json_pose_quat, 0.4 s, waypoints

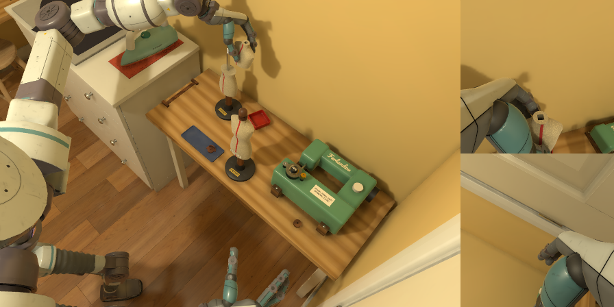R 641 -82 1022, 50 86 12, 86 -50 1, 119, tips 21 -14 152, 30 130 154, 6 130 155. L 684 595 1136, 28 -45 -85, -76 -64 9, 47, tips 21 -22 154, 34 -86 155, 9 -93 154. Base. Camera 544 -291 1930, 6 52 -85, 99 -10 0
{"right": {"position": [0.641, -0.082, 1.022], "rotation": [0.370, -0.573, -0.332, -0.651], "gripper": 0.119, "thumb": [0.021, -0.014, 0.152], "index": [0.030, 0.130, 0.154], "middle": [0.006, 0.130, 0.155]}, "left": {"position": [0.684, 0.595, 1.136], "rotation": [0.154, 0.877, -0.393, 0.230], "gripper": 0.047, "thumb": [0.021, -0.022, 0.154], "index": [0.034, -0.086, 0.155], "middle": [0.009, -0.093, 0.154]}, "base": [0.000, 0.000, 0.000]}

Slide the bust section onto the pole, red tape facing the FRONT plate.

{"left": {"position": [0.643, 0.649, 1.170], "rotation": [0.141, 0.868, -0.389, 0.275], "gripper": 0.033, "thumb": [0.023, -0.042, 0.150], "index": [0.033, -0.076, 0.153], "middle": [0.008, -0.083, 0.152]}}
